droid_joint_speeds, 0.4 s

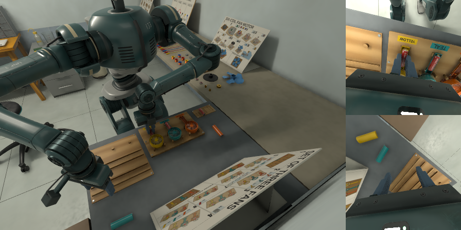R joints 100 72 -111 103 -90 78 -93, 425 -388 93, 0 0 -100, -83 -55 0, 67. L joints 82 -5 -104 98 -100 77 -91, 293 -107 26, -1 -1 -100, 28 96 -1, 12. Torso joints 385. Base. Camera 730 -356 592, -54 48 -69, 67 74 -2

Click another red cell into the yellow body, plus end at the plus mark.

[0.00, 0.00, 0.00, 0.00, 0.00, 0.00, 0.00, 0.39, 0.00, 0.00, 0.00, 0.00, 0.00, 0.00, 0.00, 0.75, 0.000, 0.000, 0.000, 0.000]
